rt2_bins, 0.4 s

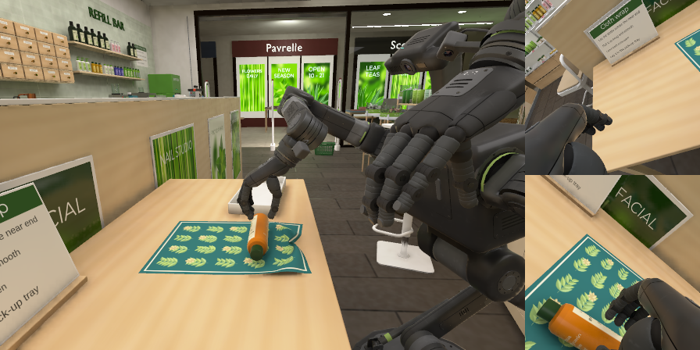R 537 -34 82, 1 0 -100, 97 -24 1, 33, tips 15 23 124, 21 70 125, 3 71 126, -13 71 122, -27 73 109. L 428 340 239, 0 0 -100, -100 0 0, 96, tips 15 12 123, 21 -106 124, 4 -106 125, -13 -107 122, -28 -104 102. Base. Camera 649 594 350, -18 -95 -26, -98 19 -1

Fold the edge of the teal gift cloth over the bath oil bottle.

0 82 140 115 128 128 128 168 128 128 128 128 128 128 128 128 128 128 128 128 128 128 128 128 128 128 128 128 128 0 128 128 128 128 128 128 128 128 128 128 128 128 128 128 128 128 128 128
